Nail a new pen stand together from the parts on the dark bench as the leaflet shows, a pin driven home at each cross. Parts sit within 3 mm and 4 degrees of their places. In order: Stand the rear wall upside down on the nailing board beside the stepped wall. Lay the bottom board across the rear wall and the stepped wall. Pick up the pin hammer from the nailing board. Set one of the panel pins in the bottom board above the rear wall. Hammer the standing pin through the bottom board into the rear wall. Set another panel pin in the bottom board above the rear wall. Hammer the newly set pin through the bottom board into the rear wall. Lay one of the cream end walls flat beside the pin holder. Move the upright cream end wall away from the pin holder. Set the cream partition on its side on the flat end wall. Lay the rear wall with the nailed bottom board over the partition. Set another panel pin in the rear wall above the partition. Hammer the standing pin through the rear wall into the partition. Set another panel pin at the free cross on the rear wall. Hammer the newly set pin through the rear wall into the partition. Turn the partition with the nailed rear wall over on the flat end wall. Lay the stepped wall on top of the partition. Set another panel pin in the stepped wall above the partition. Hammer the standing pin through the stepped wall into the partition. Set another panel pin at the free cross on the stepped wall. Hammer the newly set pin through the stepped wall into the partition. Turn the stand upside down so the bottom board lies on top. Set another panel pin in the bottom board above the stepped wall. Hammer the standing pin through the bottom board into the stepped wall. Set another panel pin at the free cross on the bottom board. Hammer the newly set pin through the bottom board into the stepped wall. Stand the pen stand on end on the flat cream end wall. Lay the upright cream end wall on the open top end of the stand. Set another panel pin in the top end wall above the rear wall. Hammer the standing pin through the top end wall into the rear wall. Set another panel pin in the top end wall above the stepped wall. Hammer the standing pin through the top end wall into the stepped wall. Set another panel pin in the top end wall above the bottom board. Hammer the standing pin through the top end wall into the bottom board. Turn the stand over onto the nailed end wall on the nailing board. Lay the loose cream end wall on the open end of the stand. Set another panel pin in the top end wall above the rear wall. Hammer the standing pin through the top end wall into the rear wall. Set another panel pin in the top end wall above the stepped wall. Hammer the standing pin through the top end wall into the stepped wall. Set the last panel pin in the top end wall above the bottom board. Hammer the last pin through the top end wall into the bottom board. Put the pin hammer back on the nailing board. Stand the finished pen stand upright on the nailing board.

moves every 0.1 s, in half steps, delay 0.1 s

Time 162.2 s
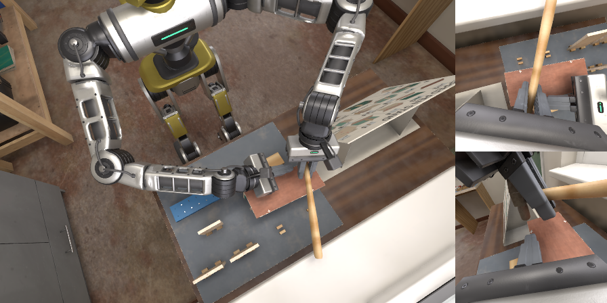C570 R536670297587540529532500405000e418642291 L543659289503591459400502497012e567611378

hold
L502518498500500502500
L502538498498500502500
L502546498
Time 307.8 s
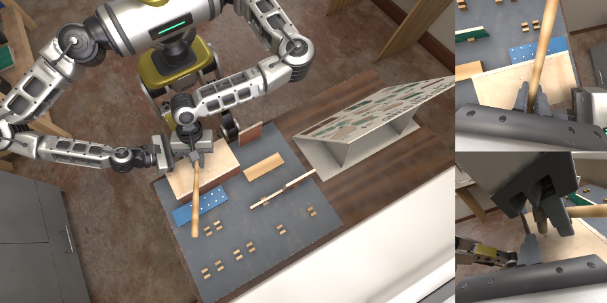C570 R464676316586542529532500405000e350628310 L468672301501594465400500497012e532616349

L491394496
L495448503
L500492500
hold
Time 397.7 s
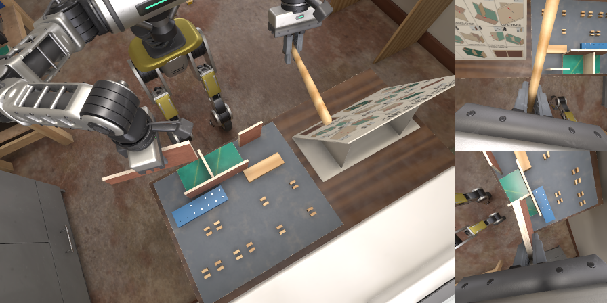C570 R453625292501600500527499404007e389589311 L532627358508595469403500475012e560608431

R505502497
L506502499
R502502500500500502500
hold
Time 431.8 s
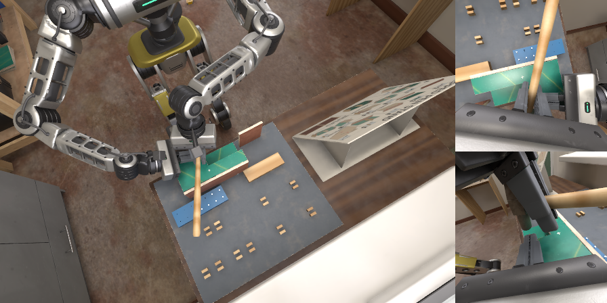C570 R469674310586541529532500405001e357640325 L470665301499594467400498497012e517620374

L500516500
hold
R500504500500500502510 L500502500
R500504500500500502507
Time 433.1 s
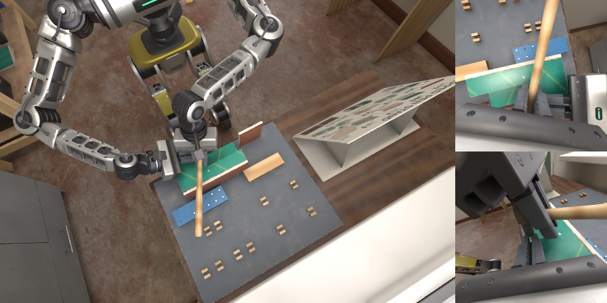C570 R469674310586541530532501405005e358640325 L470668301499594467400498497012e517622374

R497498496
R493500497
R496502499
R498506500
R500506500
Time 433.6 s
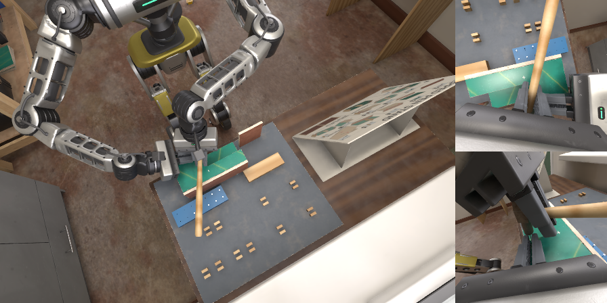C570 R468674310586542529532501405005e357640325 L470668301499594467400498497012e517622374

hold
R500506500
R500506500500500500495
hold
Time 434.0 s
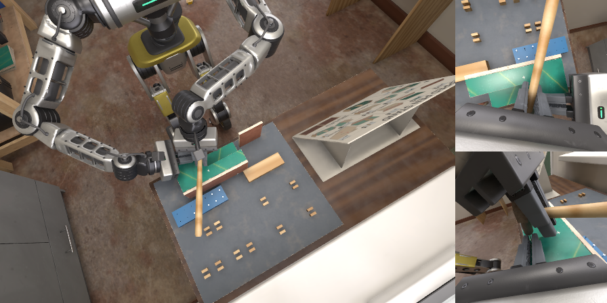C570 R468674310586541529532500405005e357640325 L470668301499594467400498497012e517622374

hold
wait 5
L498480500
L496458501
L496446499
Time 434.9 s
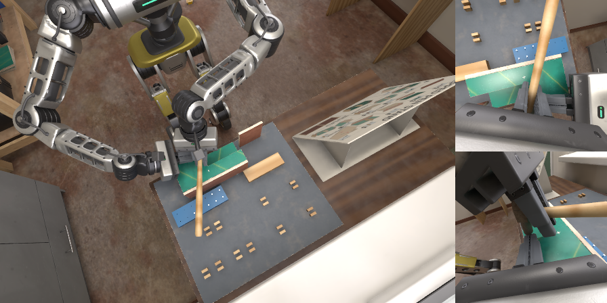C570 R468674310586541529532500405001e357641325 L470667301499594467400498497012e517622374

L498454498
L498472500
L500500500
L505570497
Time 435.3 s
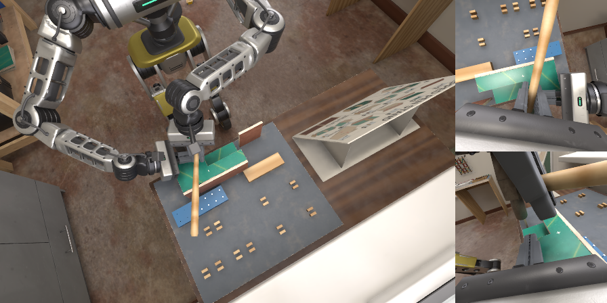C570 R468674310586541529532500405001e357641325 L469658301499594467400498497012e516617374

L509614496
L502524500
L498436502
L501492496
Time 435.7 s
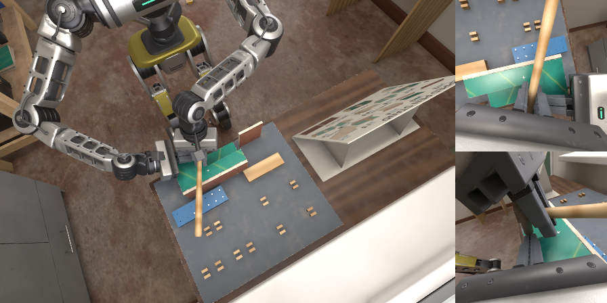C570 R468674310586541529532500405001e357641325 L470668301499595468400498497012e516622374

L506578499
L502526500
L498434500500500498500
L499492496
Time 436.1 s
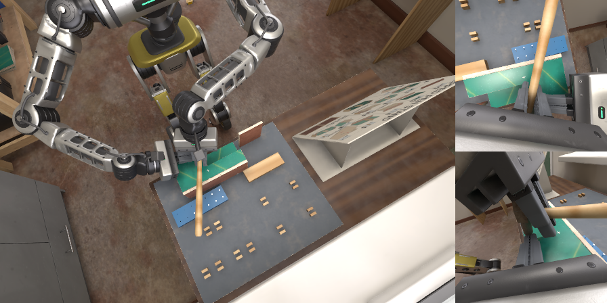C570 R468674310587541529532500405001e357641325 L470668301499595468400498497012e516622374

L504582499
L504530499
L498422500
L493412497
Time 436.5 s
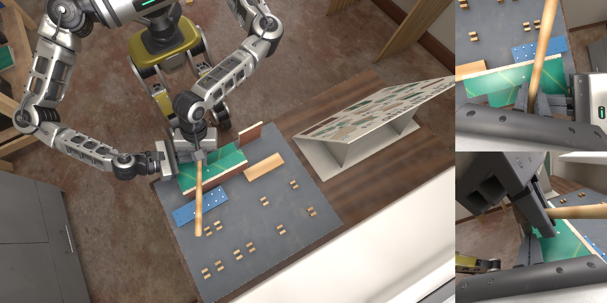C570 R468674310586541529532500405001e357641325 L470668301499595468400498497012e517622374

L495452503
L500494500
hold
hold
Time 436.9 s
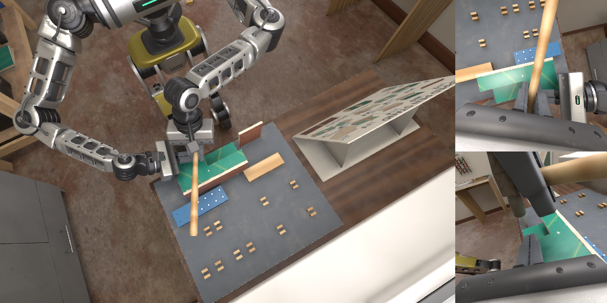C570 R468674310586541529532500405001e357641325 L469657301500594466400499497012e516616374

L500514500
L502536498
L502550498
L502548498
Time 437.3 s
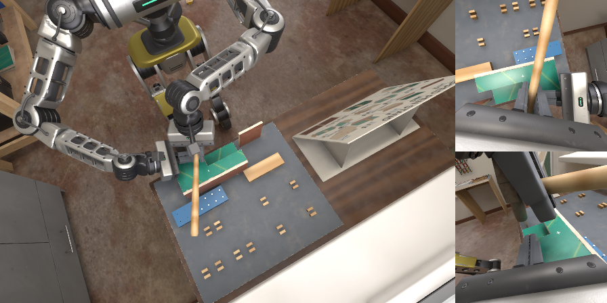C570 R468674310586541529532500405001e357641325 L469661301500594466400499497012e516618374

L502536498
L502522500
L500510500
L500504500
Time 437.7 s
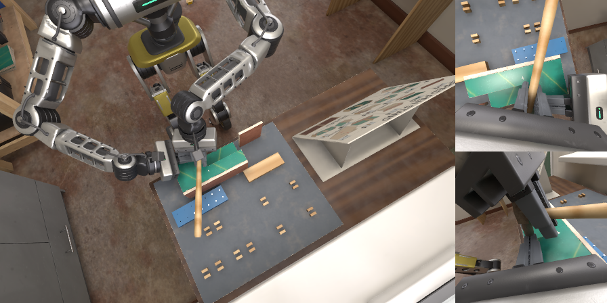C570 R468674310586541529532500405001e357641325 L470669300500594466400499497012e516622374

hold
R500506500500500502512
L500504500
hold
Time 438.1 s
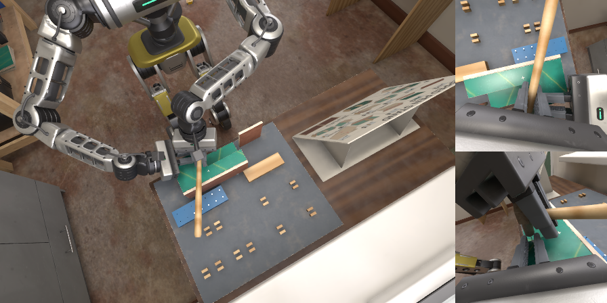C570 R468674310586541529532500405013e357641325 L470669300499594466400498497012e516622374

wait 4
R500504500
R500502498
R491498496
R478496492498500502500
R478494492
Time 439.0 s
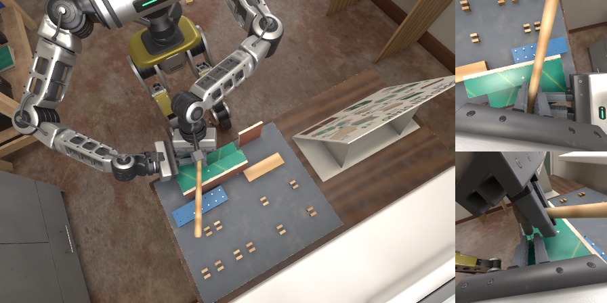C570 R467674309586542529532501405013e357640325 L470669300499594467400498497012e516622374

hold
R496500509
R491500526
R495500534e481488506
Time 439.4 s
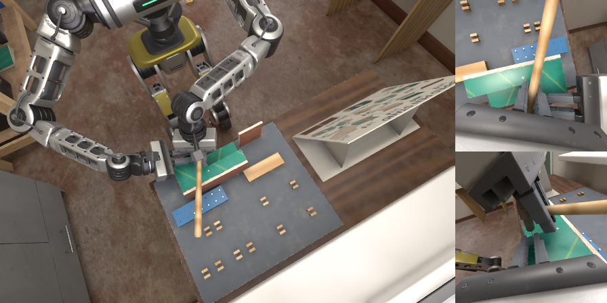C570 R464673310586542529532500405013e354639326 L470669300499594467400498497012e516622374

R506500531500502500487
R513502522
R508510511
R503512504
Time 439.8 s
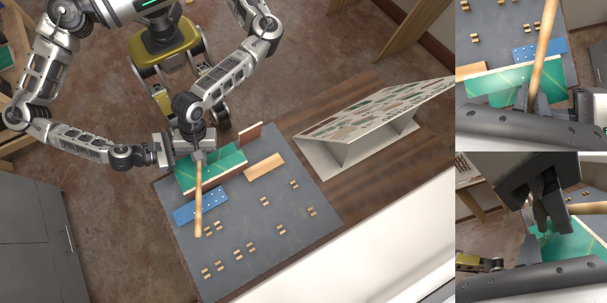C570 R465673316586542528531500405000e352638327 L470669300499594467400498497012e516622374

hold
hold
R502500498
R503496495
R503502495
